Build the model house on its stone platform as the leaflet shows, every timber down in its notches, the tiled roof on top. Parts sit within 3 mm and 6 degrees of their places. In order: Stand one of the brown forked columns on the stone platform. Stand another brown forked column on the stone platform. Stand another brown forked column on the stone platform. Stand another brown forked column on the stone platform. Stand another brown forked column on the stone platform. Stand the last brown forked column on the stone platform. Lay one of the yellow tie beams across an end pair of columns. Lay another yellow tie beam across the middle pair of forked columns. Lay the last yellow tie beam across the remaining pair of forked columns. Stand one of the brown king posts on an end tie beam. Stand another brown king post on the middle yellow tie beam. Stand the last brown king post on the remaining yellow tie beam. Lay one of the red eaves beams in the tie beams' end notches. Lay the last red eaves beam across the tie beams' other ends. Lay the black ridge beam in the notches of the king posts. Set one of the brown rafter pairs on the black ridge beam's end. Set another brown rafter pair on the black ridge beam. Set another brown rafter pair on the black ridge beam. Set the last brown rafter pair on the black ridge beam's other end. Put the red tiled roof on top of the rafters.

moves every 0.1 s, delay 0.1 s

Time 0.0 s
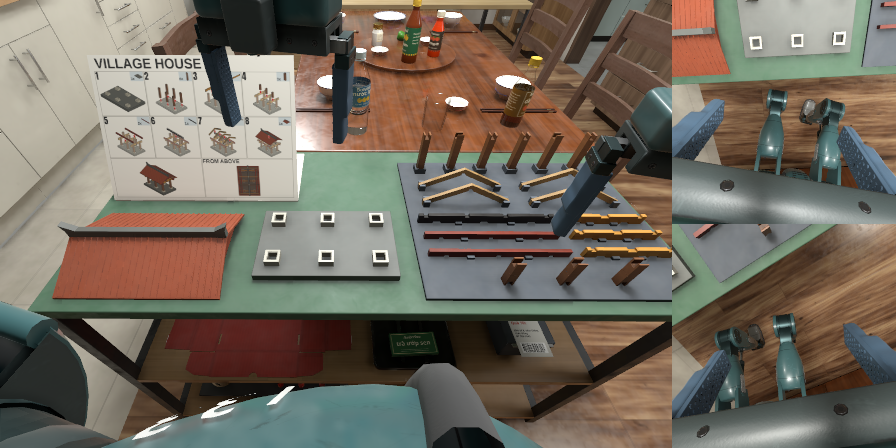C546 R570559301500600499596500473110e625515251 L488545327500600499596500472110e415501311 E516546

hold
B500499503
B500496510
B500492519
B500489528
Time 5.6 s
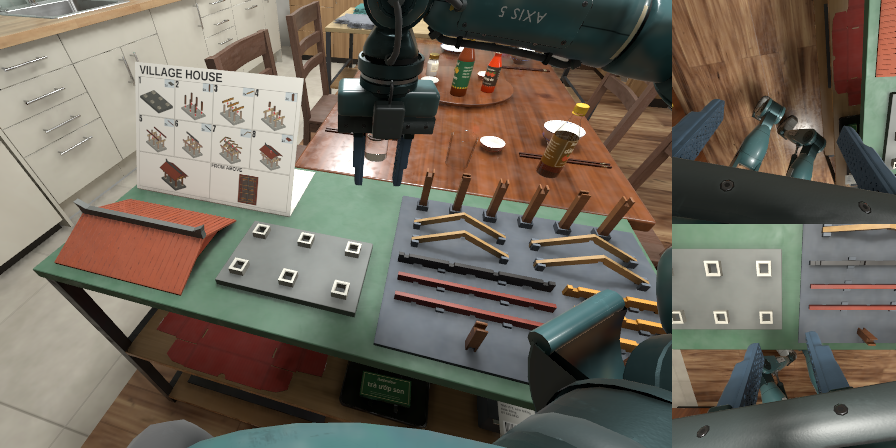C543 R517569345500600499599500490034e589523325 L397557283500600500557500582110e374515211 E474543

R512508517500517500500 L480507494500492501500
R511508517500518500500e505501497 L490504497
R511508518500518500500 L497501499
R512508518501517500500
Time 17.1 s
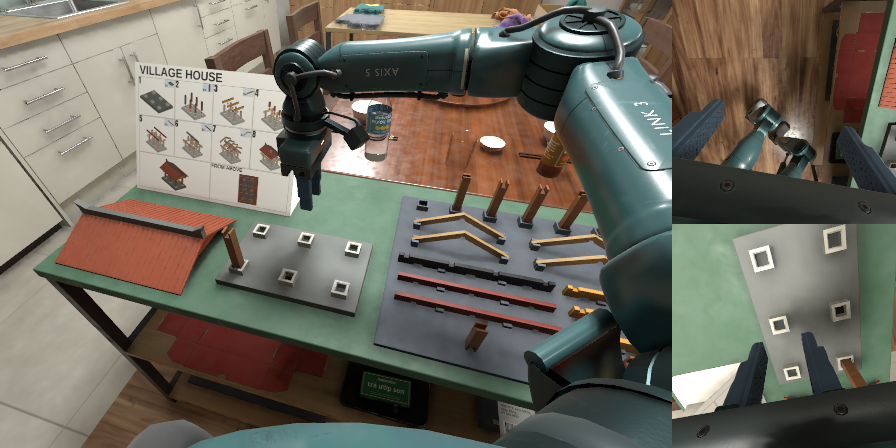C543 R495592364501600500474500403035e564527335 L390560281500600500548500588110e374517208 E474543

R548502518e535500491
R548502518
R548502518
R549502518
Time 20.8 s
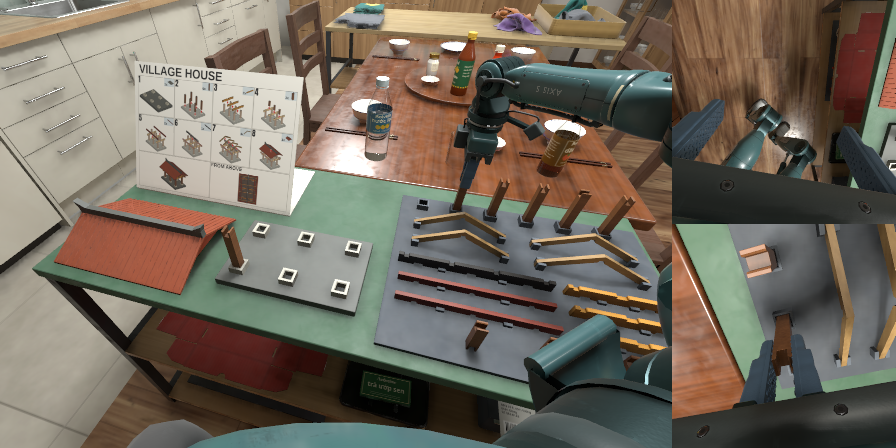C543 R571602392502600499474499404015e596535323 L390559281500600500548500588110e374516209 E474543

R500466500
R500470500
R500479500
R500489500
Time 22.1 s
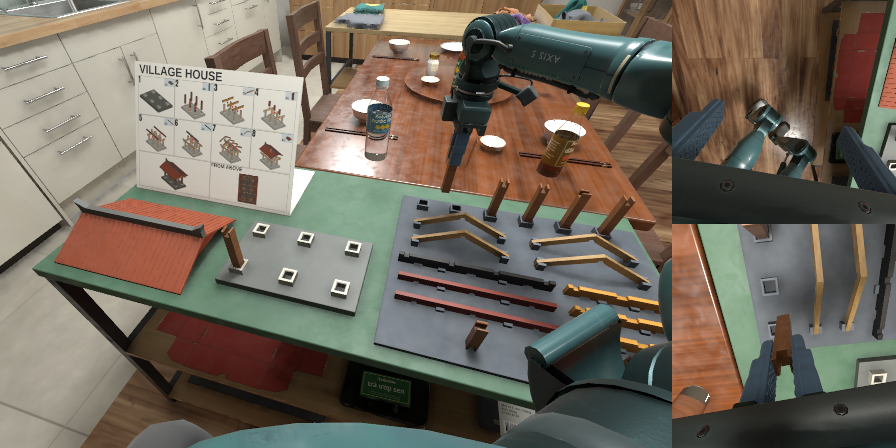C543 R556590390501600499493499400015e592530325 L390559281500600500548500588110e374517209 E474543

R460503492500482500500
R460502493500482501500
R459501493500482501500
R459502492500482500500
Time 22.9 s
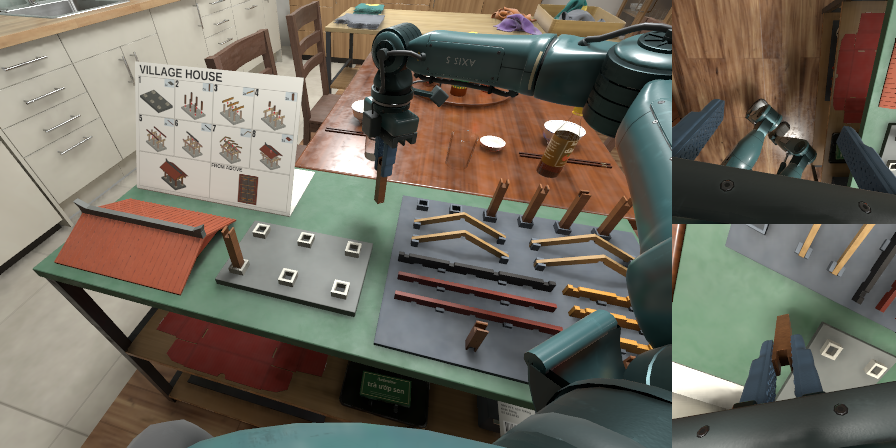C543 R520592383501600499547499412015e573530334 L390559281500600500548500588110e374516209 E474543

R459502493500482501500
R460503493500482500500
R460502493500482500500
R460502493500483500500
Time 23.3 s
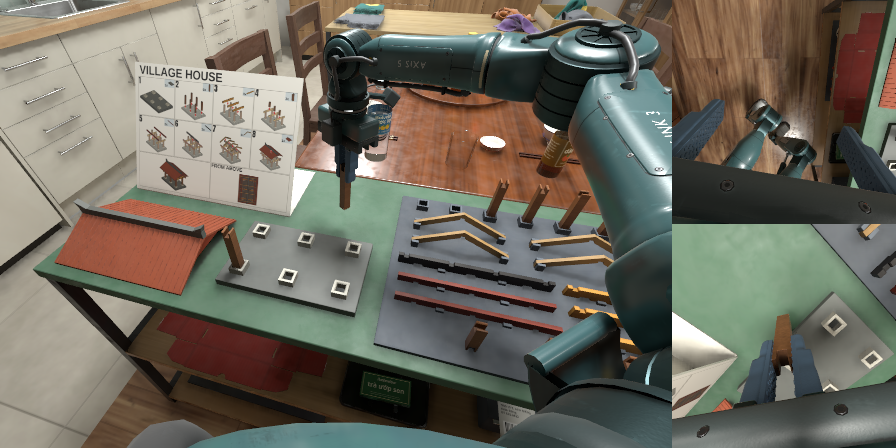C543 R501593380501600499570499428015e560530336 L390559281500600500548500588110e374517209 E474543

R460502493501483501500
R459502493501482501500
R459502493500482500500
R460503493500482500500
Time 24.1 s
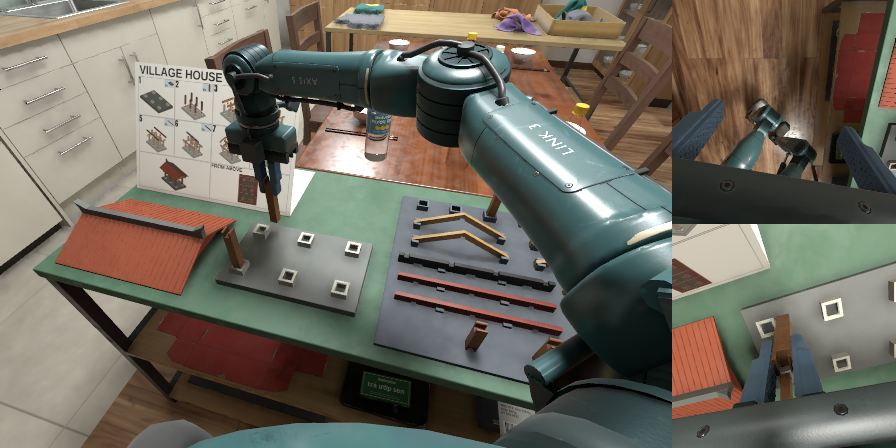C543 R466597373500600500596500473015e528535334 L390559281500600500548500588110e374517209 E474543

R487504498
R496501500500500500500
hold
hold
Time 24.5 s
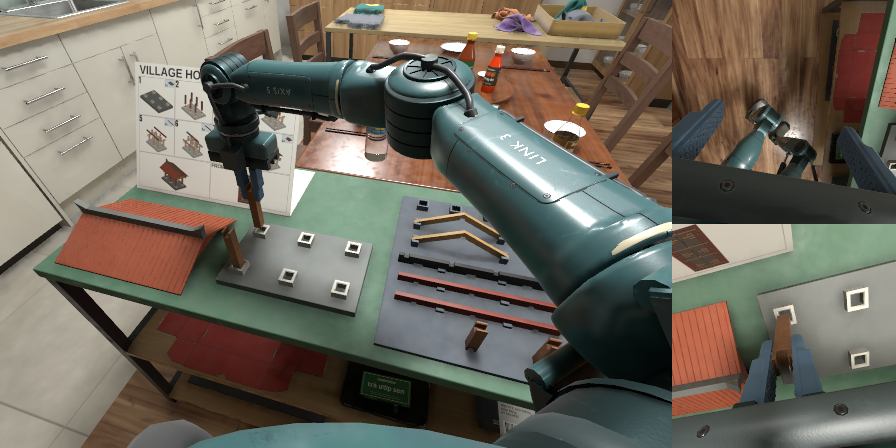C543 R461599373500600500597500474015e525536333 L390559281500600500548500588110e374517209 E474543

R501505500
R502509500500499499500
R501508500
R500506500
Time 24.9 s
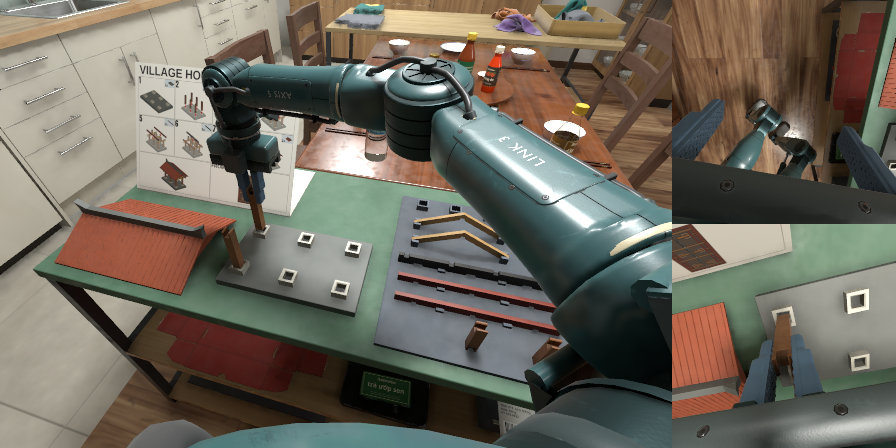C543 R462601373501600500597499475015e524537333 L390559281500600500548500588110e374517208 E474543

R500506500
R500508500
R500508500
R500505500
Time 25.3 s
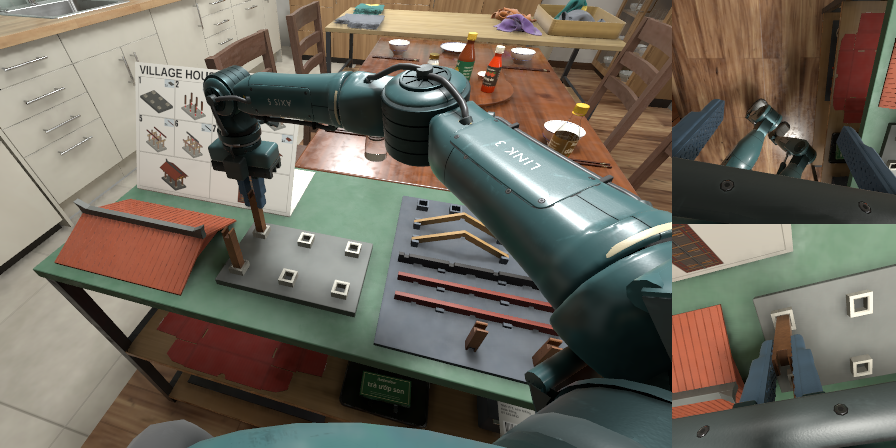C543 R462604373501600500597499475015e524539333 L390559281500600500548500588110e374517208 E474543

R500502500
hold
hold
R500502500500500500514
hold
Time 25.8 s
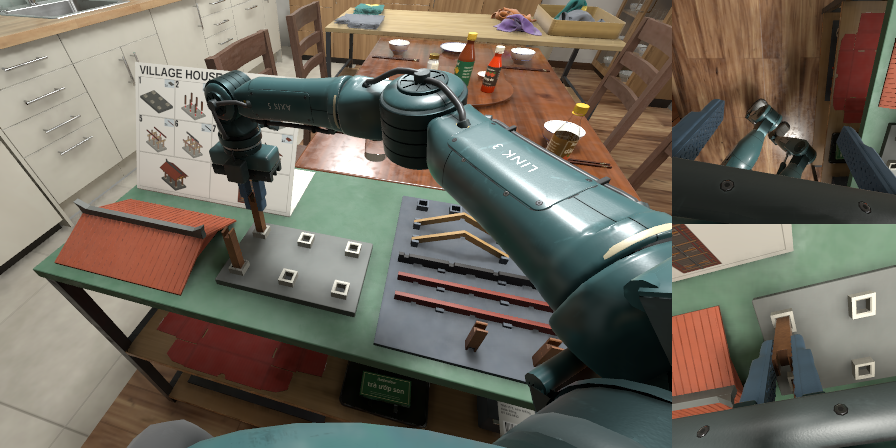C543 R461605373501600500597499475015e524539333 L390559281500600500548500588110e374517209 E474543

hold
hold
hold
hold
R500490500
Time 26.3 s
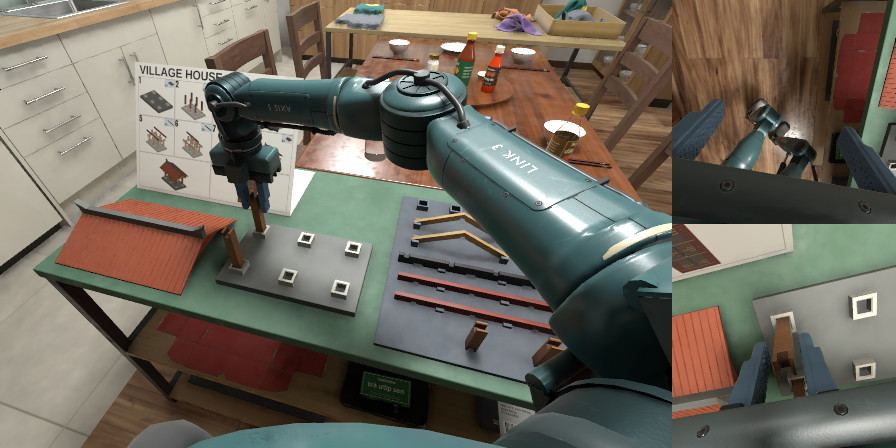C543 R462605373501600500597499475029e524539333 L390559281500600500548500588110e374517209 E474543

R501479500500500500505
R502472500
R504470500
R512478501500503500500
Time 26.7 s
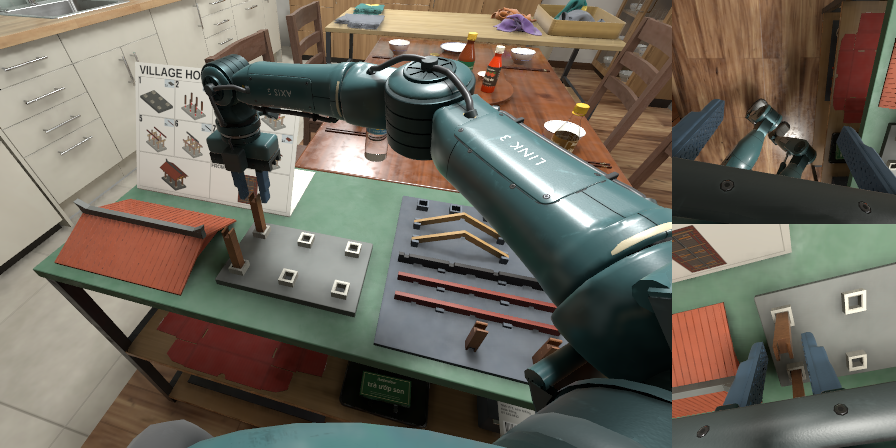C543 R462596373501600500597499475034e526534333 L390559281500600500548500588110e374517209 E474543

R522488502500506500500
R533496504499511500500e535491506
R542500505499515500500
R547501505500517500500
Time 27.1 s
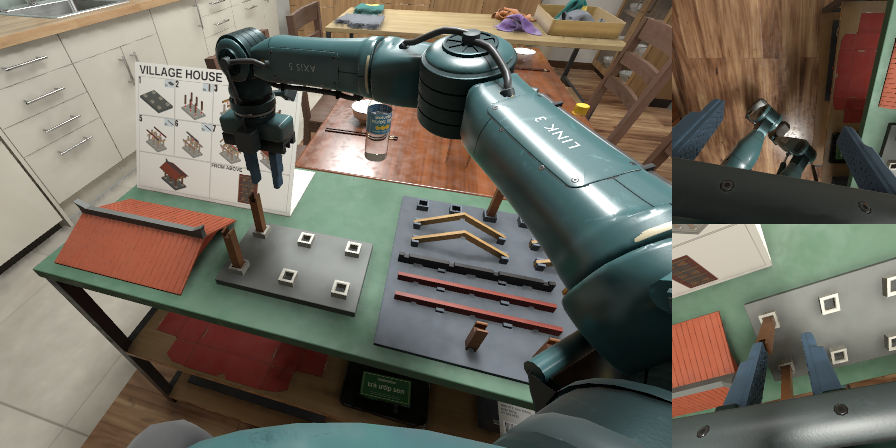C543 R474591374501600500593499463034e541530336 L390559281500600500548500588110e374517209 E474543

R548502505500518500500
R547502506500518500500
R547502506500518500500
R547502505499518500500
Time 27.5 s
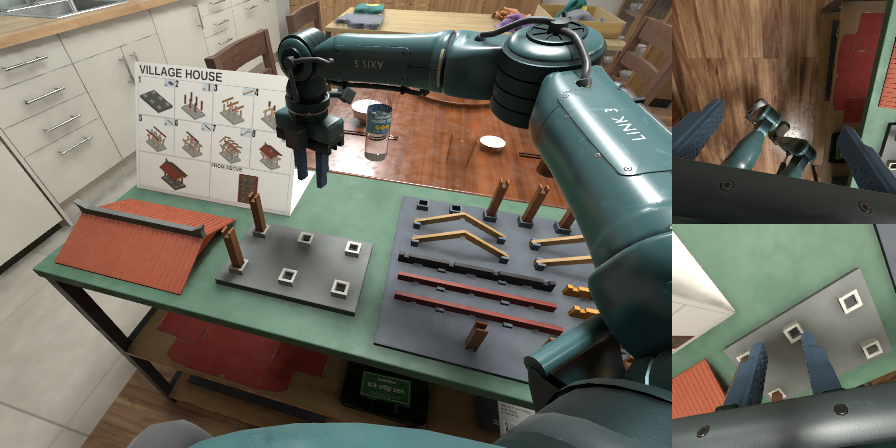C543 R495592377501600500579500439034e561529336 L390559281500600500548500588110e374517208 E474543

R547502505499518499500
R547502506500518499500
R547501506500518500500
R547501505500518500500e532499488
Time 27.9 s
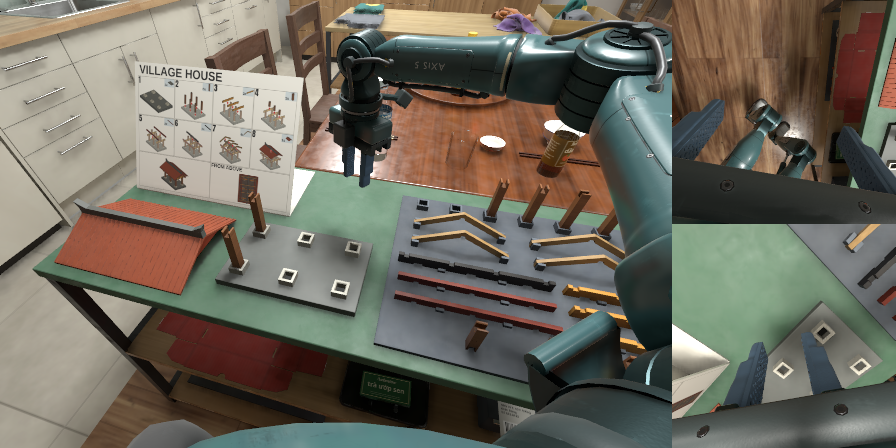C543 R516592379501600500559499419034e577530332 L390559281500600500548500588110e374517209 E474543

R547502505500518500500
R547502505500518500500
R548502505499518499500
R548502506499517499500
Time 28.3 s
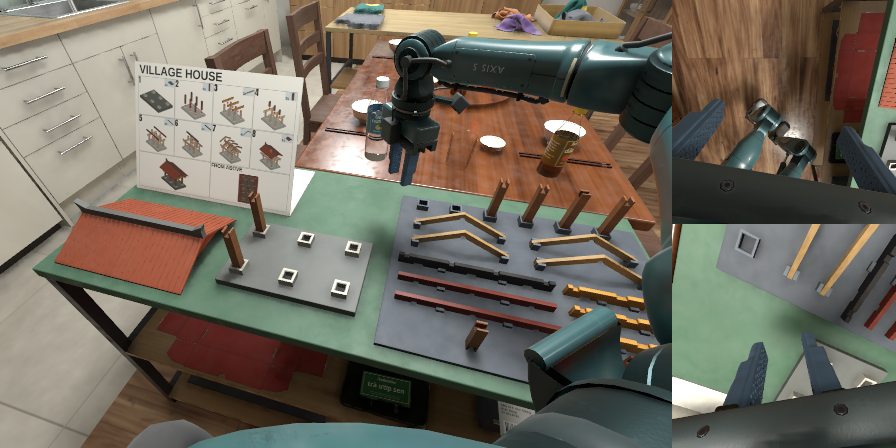C543 R537593381501600500534500406034e590531326 L390559281500600500548500588110e374517209 E474543

R547502506500517500500
R547502505500518500500
R547502505500518500500
R547502506500518499500
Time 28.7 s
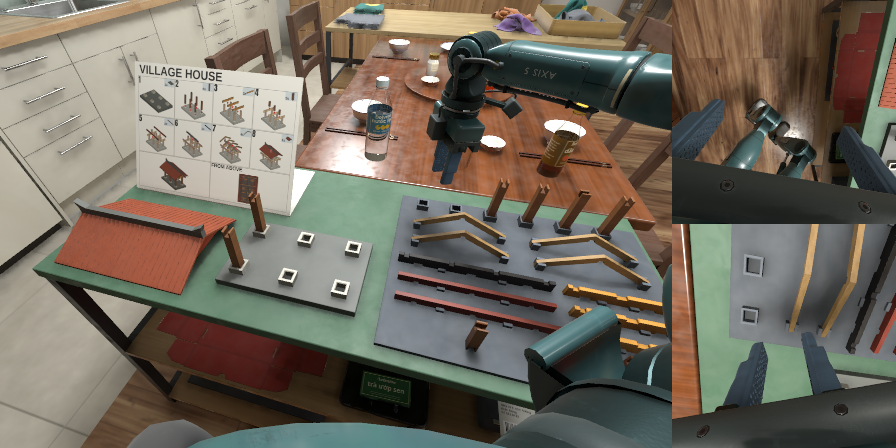C543 R559594384501600499507499400034e599534320 L390559281500600500548500588110e374517209 E474543

R547502506500518499500
R546502505500517500500e511500490
R544502505500516500500
R535501505501510500500
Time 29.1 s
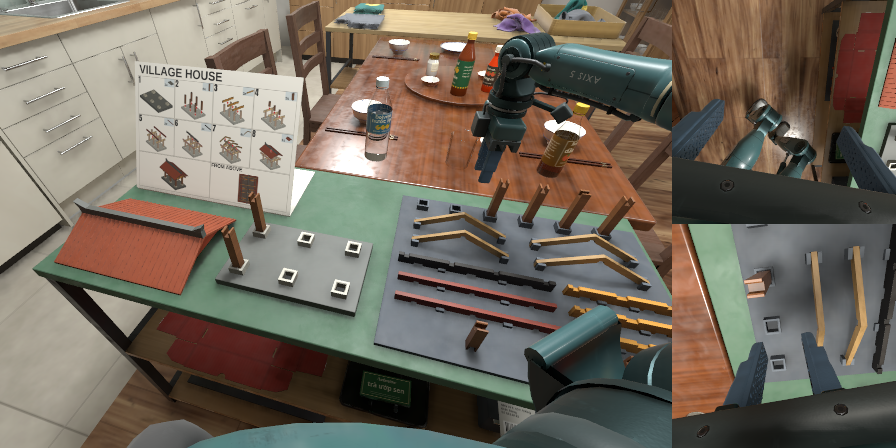C543 R580595386501600499480499402034e604534316 L390559281500600500548500588110e374517209 E474543

R525501503
R513500501500500499500
R504500500
hold
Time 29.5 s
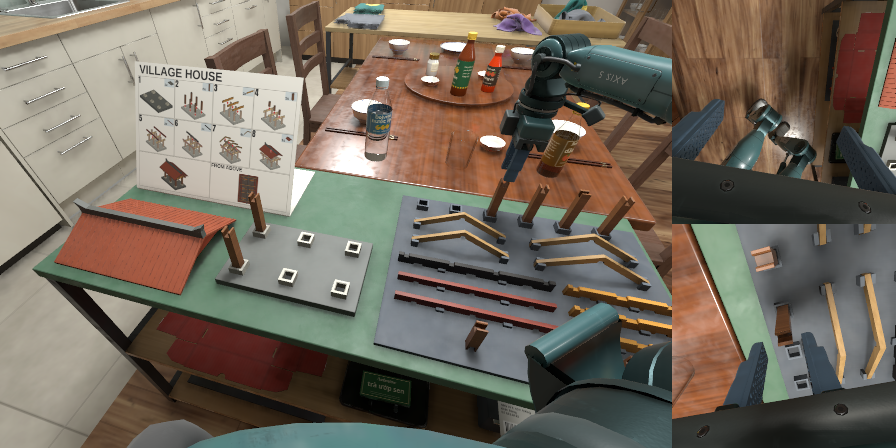C543 R589595387501600499474499403034e605535315 L390559281500600500548500588110e374517209 E474543

hold
R500508500
R499517500
R499521500
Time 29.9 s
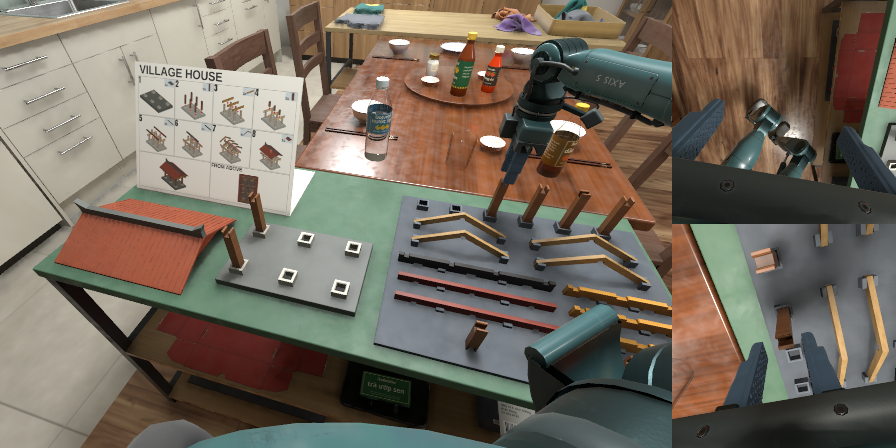C543 R589599387501600499474500403034e605536315 L390559281500600500548500588110e374517209 E474543

R500521500
R500516500
R500511500
hold
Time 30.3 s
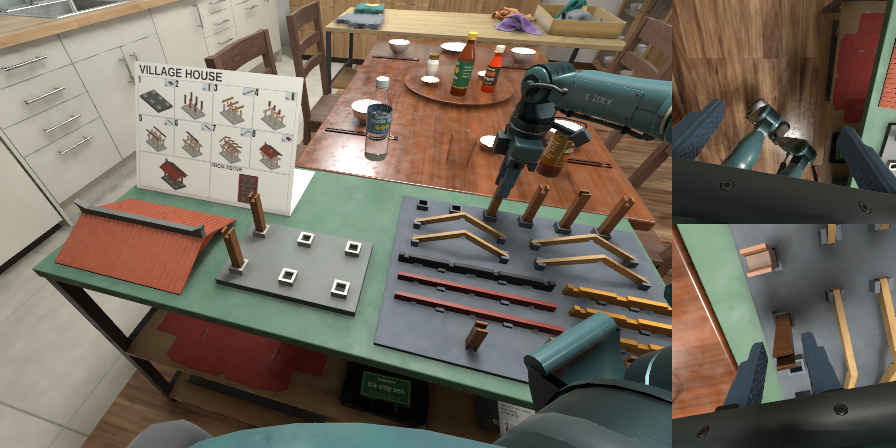C543 R589606387501600499475500403034e605538316 L390559281500600500548500588110e374517209 E474543

R500501500
R500500501500500500466
hold
R500500500
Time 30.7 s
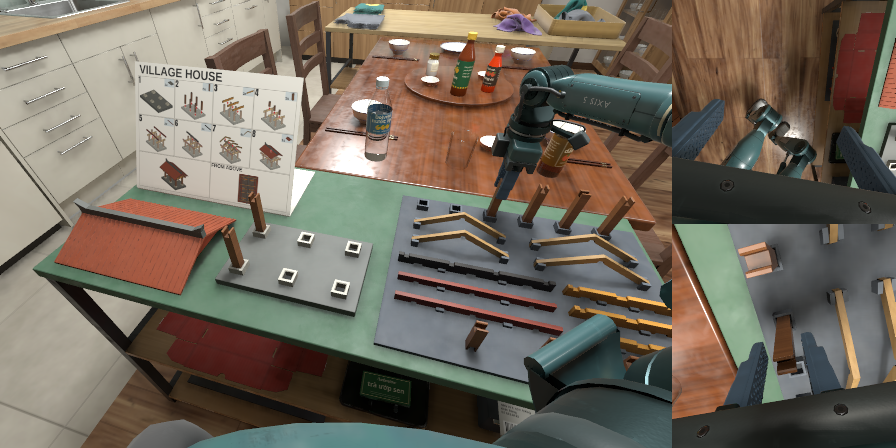C543 R589606388501600499475499403025e605538316 L390559281500600500548500588110e374517209 E474543

hold
hold
hold
R500498500
R500491500
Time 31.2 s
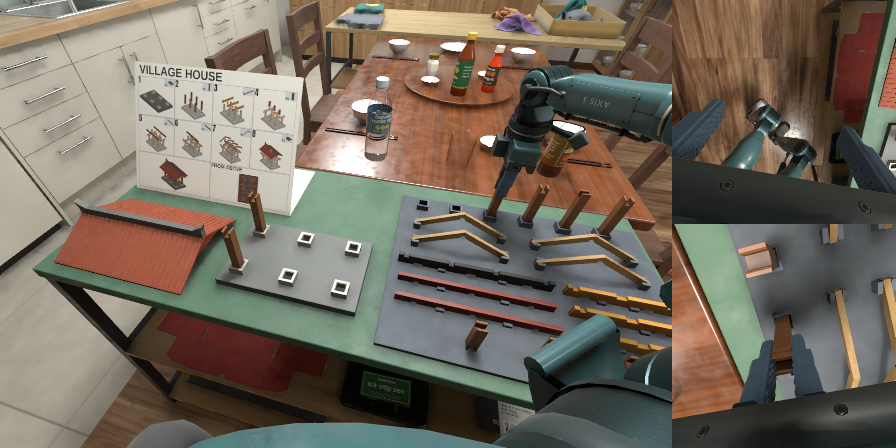C543 R589606387501600499475499403016e605538316 L390559281500600500548500588110e374517209 E474543

R500482500
R500472499
R500467499
R500470499
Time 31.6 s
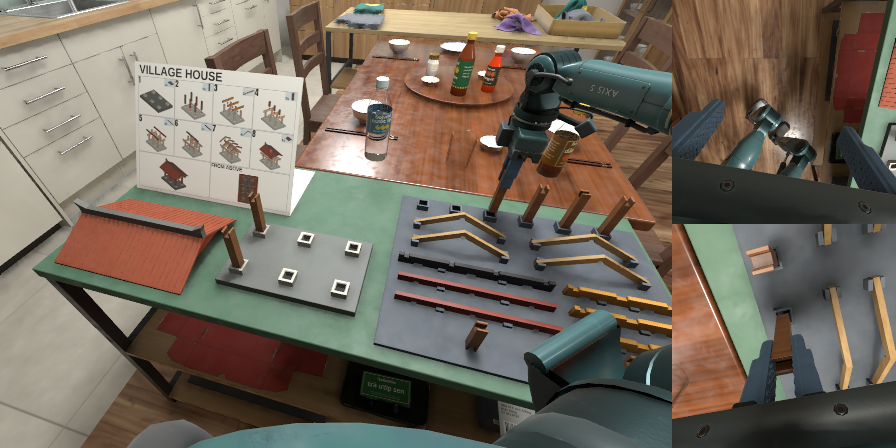C543 R589597387501600499474500403016e606535315 L390559281500600500548500588110e374517209 E474543

R500478500
R500489500
R500497500
hold
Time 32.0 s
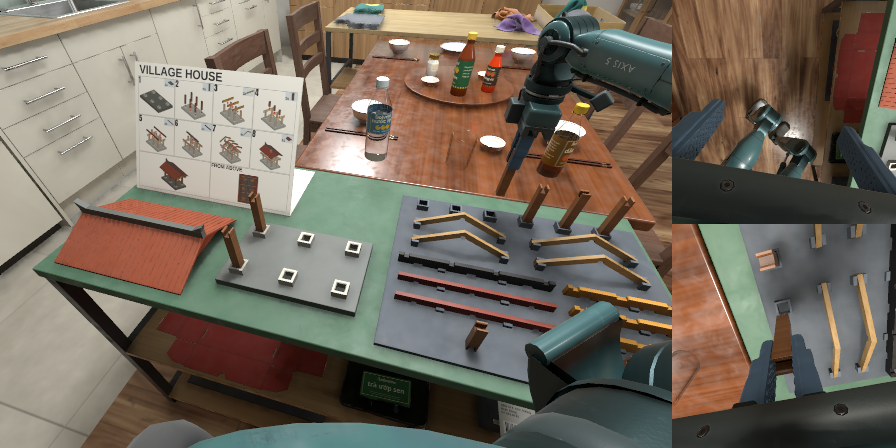C543 R589589387501600499474499403016e605534315 L390559281500600500548500588110e374517209 E474543

hold
R492498497
R482495493
R472492488
R464491485e501495498
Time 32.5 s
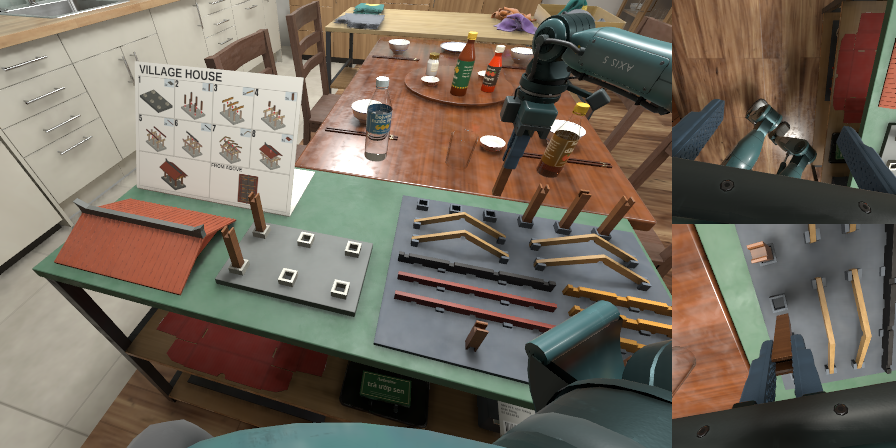C543 R583587385502600499474500403016e606534314 L390559281500600500548500588110e374517209 E474543

R458493482e499493500
R454496481
R453500481
R453503481
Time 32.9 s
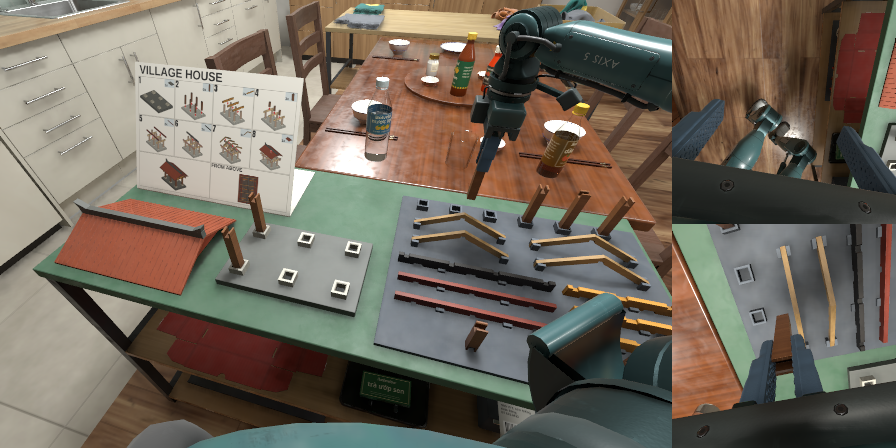C543 R564585377502600500474500403016e605532315 L390559281500600500548500588110e374517209 E474543

R453505481
R454506481
R454506481
R453506481e481493514
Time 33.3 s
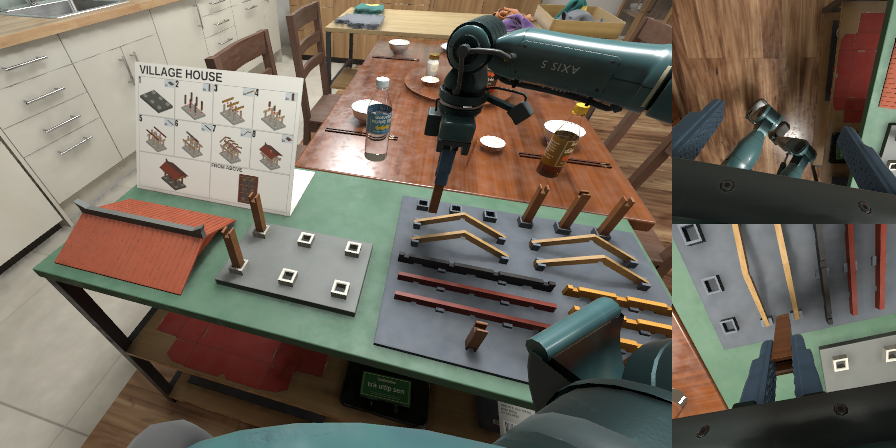C543 R543587369501600499474500403016e599531320 L390559281500600500548500588110e374517209 E474543

R453506481e478492515
R454506482e475495516
R454507482e472495516
R454507481
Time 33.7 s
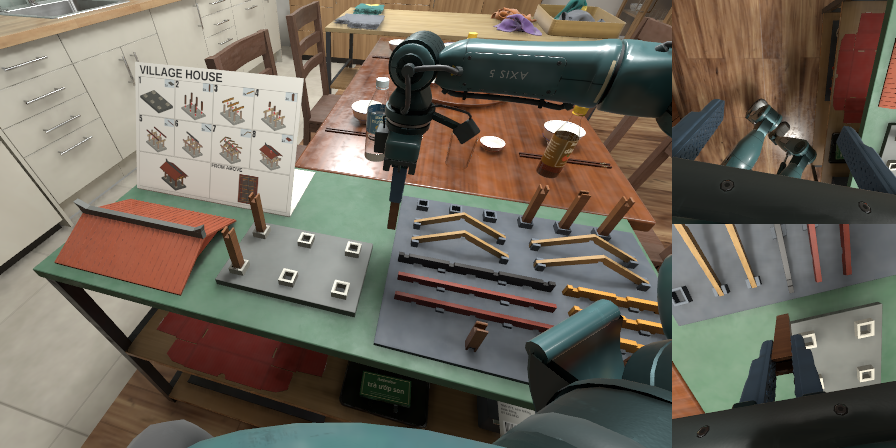C543 R522590360501600499474500403016e587528327 L390559281500600500548500588110e374517209 E474543

R453506481
R453506481
R454508481
R455508481
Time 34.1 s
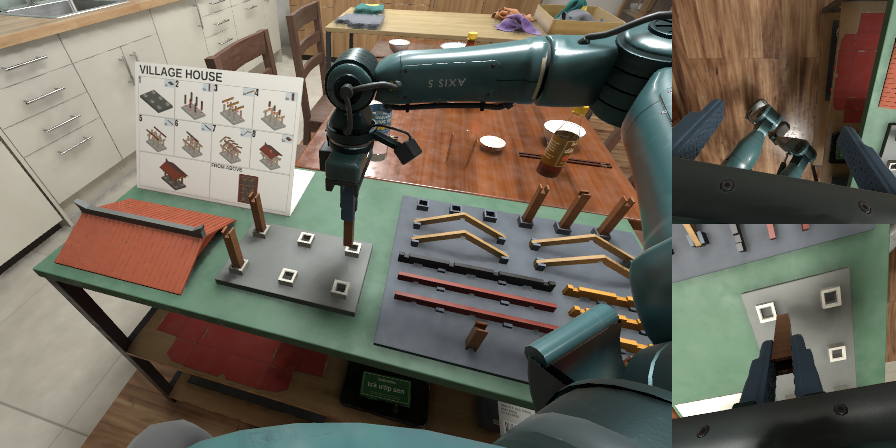C543 R501593351501600500474500403016e571527334 L390559281500600500548500588110e374517209 E474543

R457509482
R460509484e462500506
R469508488e470499503
R479506492
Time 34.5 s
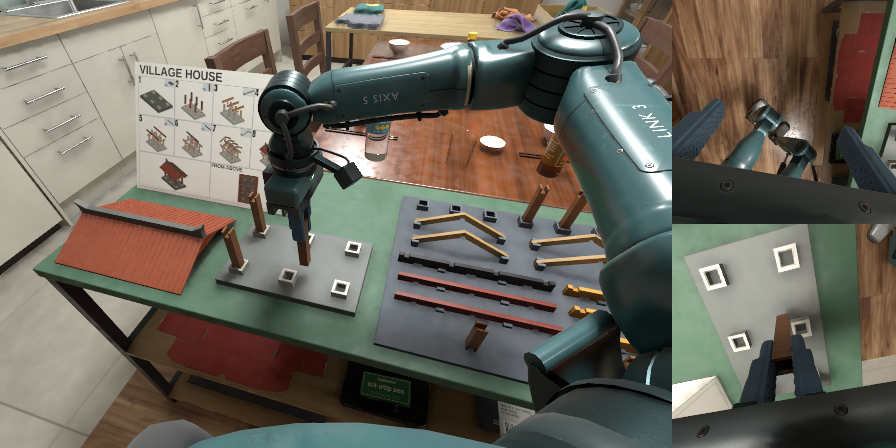C543 R483597344501600500475500403016e555527337 L390559281500600500548500588110e374517209 E474543

R489503496
hold
R500500500
hold
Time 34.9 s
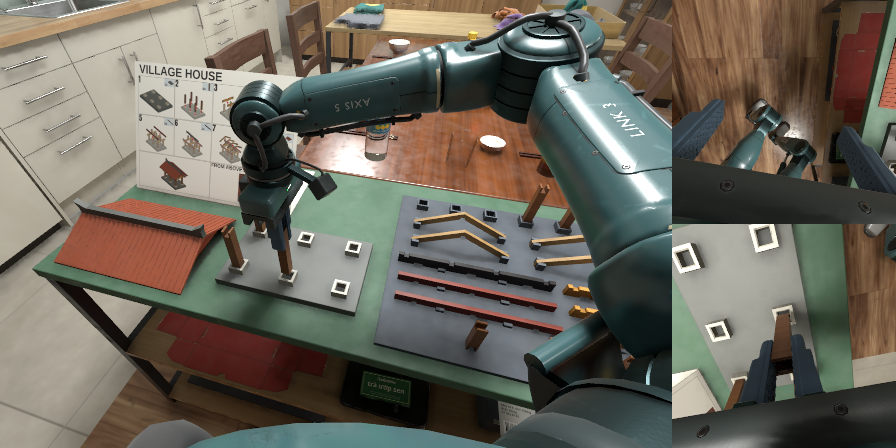C543 R479598342501600500474500403016e552528337 L390559281500600500548500588110e374517209 E474543

R500501500
R500505499
R500508499
R500508500
R500506500
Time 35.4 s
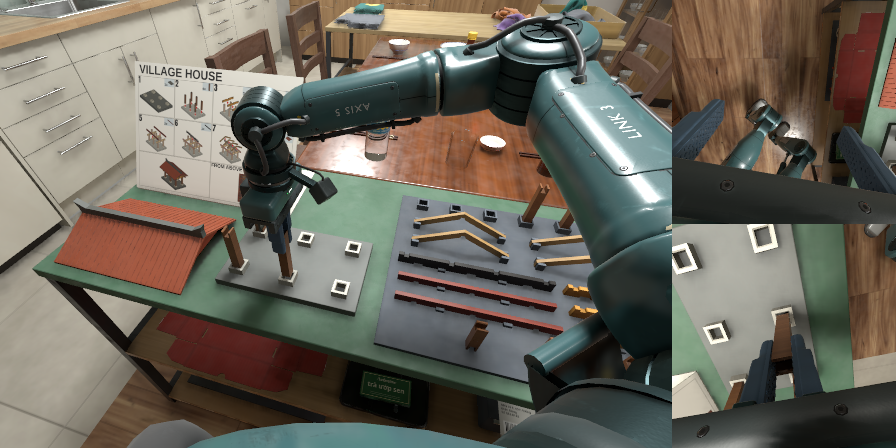C543 R479601342501600500475500403016e552529337 L390559281500600500548500588110e374517209 E474543

R500506500
R500507500
R500507500
R500506500
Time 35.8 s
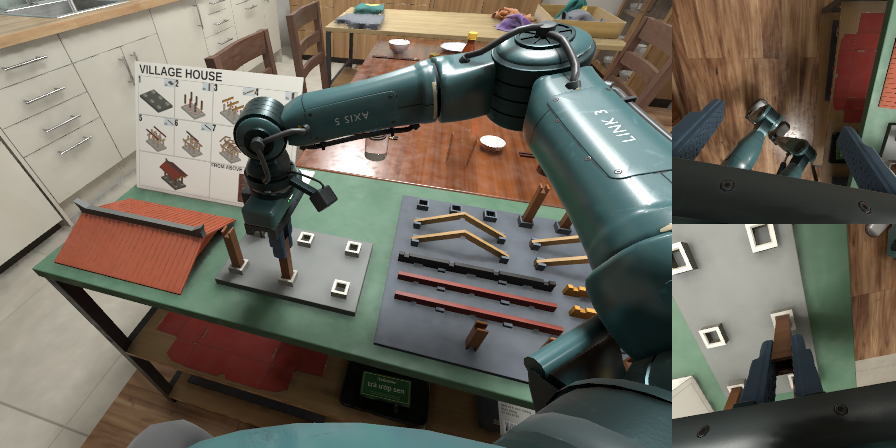C543 R479604342501600500475500403016e552530337 L390559281500600500548500588110e374517209 E474543

hold
hold
R500502500500500500514
hold
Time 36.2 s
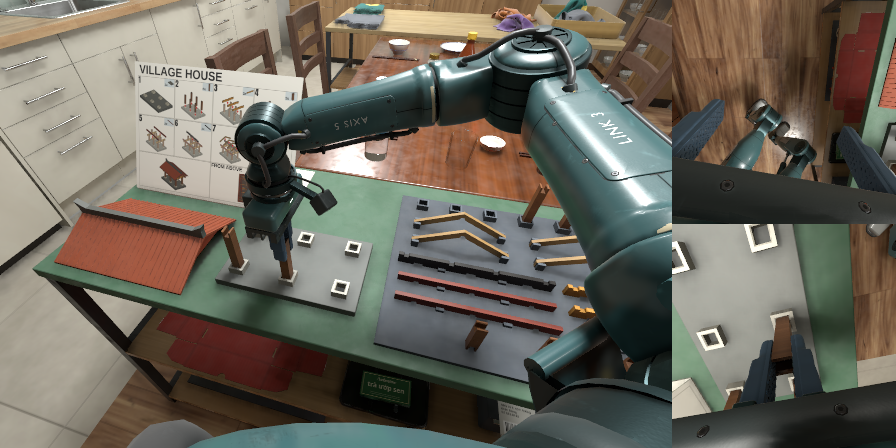C543 R479604342501600500475500403016e551531337 L390559281500600500548500588110e374517209 E474543

R500501500
hold
hold
hold
R500491500
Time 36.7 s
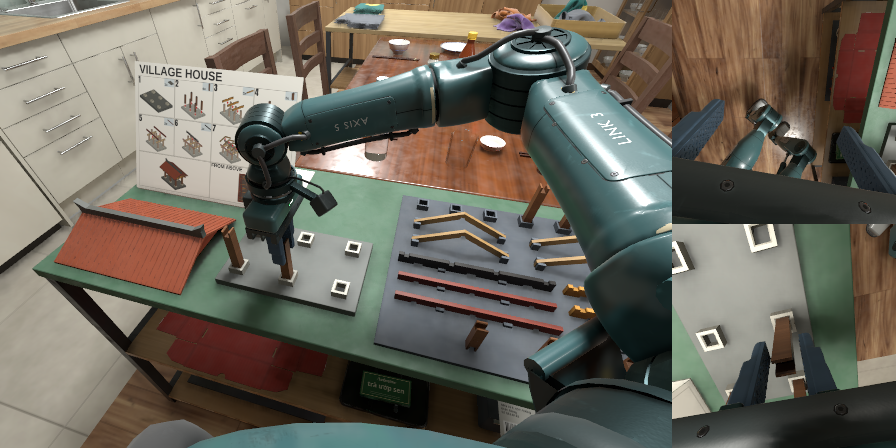C543 R479605342501600500475500403030e551531337 L390559281500600500548500588110e374517209 E474543

R500481500500500500505
R501473500
R503470501
R511477503
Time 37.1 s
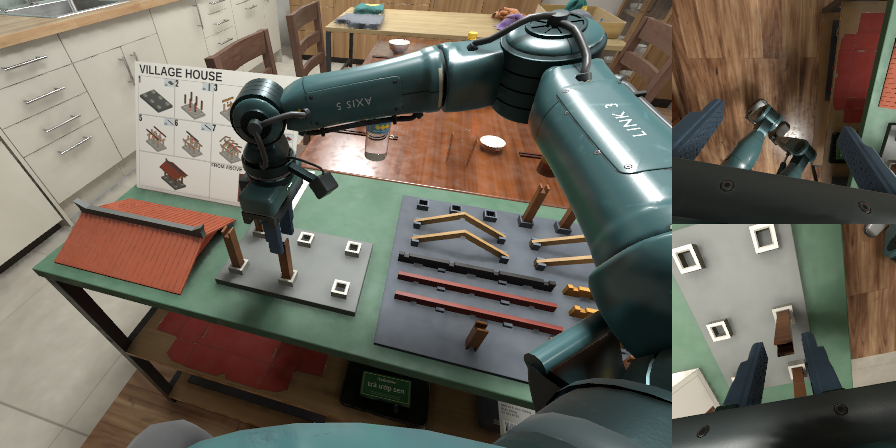C543 R480594342501600500474500403035e553526336 L390559281500600500548500588110e374517209 E474543

R520487506
R531495509
R540500512
R546502514e541501491
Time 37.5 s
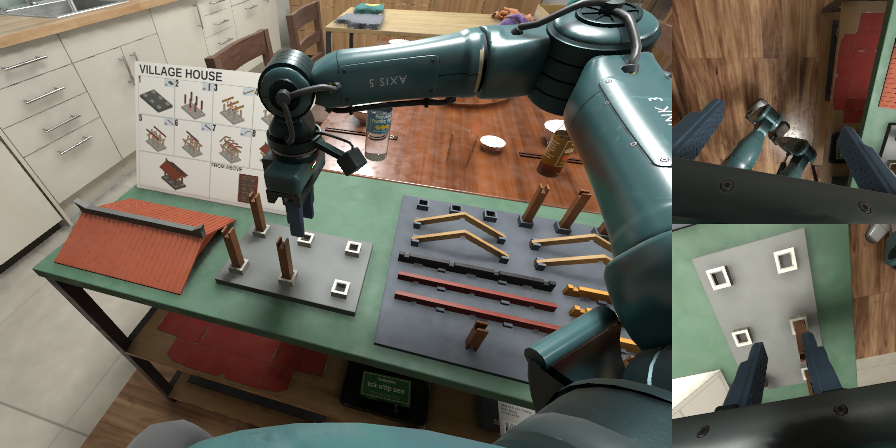C543 R493591346500600500474500403035e566526335 L390559281500600500548500588110e374517209 E474543

R548502516e542501488
R548502516
R549502515
R549502515
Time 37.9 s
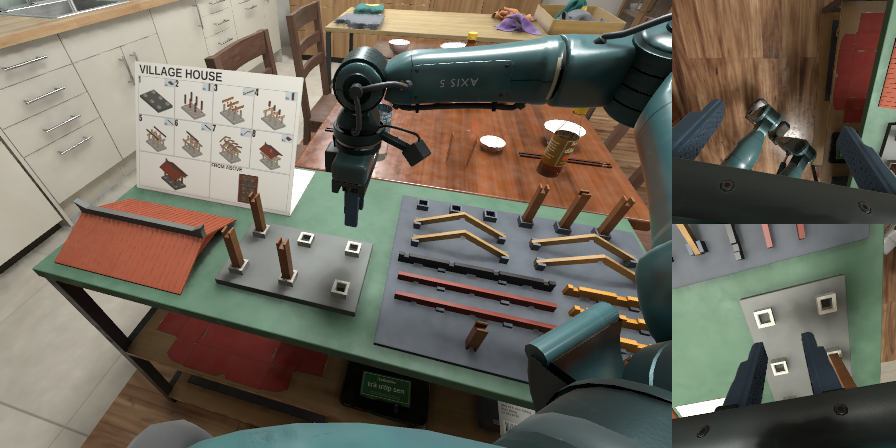C543 R514591353500600499474500403035e585528329 L390559281500600500548500588110e374517208 E474543

R549502516
R549502516
R549501516
R548501515e525505480
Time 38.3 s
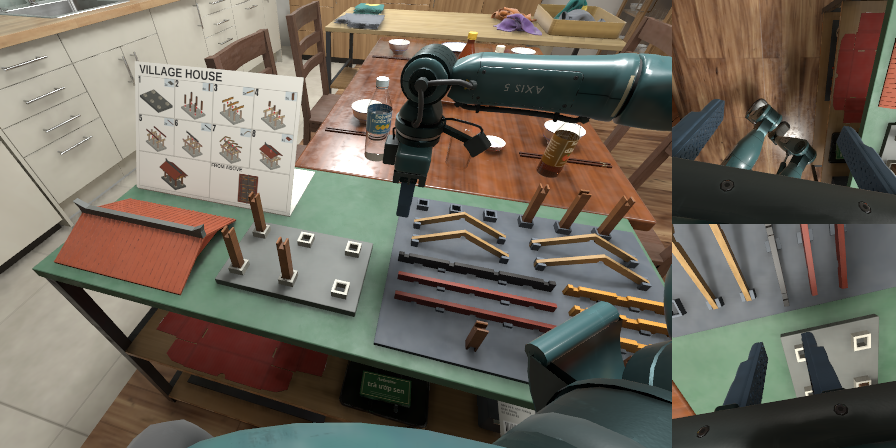C543 R536592360501600499474499403035e599532320 L390559281500600500548500588110e374517209 E474543

R548502515e522505481
R548502516e519506482
R549502516
R549502515
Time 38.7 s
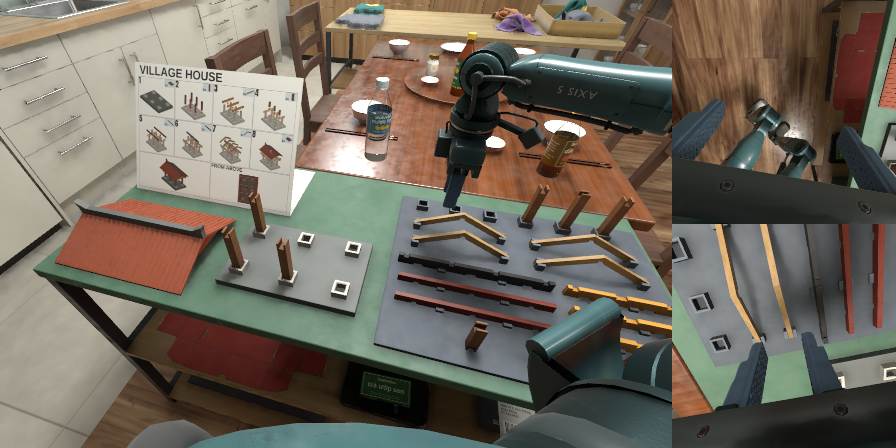C543 R558593367501600499475499403035e608535312 L390559281500600500548500588110e374517209 E474543

R549502515
R549502516
R548502516
R548501515
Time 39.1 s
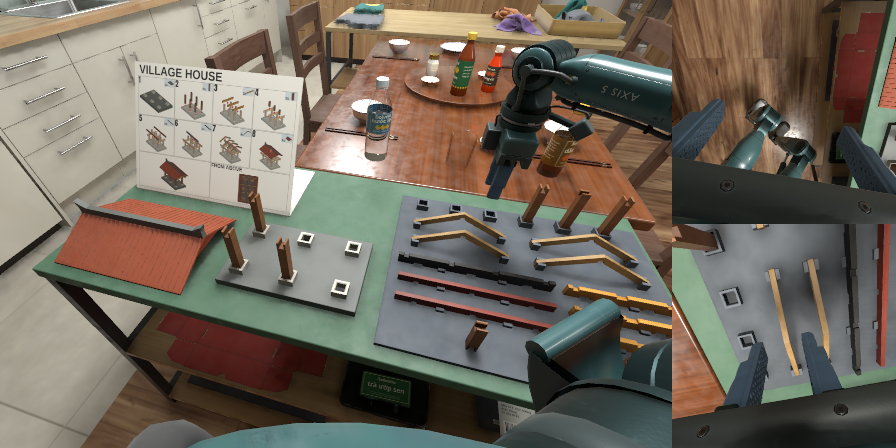C543 R580594374501600499475499403035e612537307 L390559281500600500548500588110e374517209 E474543

R548501515
R546502515
R542502514
R533501511
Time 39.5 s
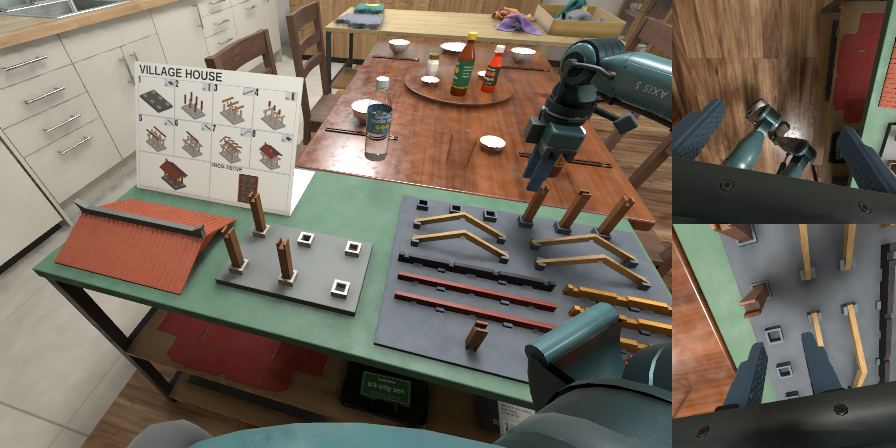C543 R601594381501600499474499403035e612538307 L390559281500600500548500588110e374517209 E474543

R523501508
R511500504
R503500501
hold
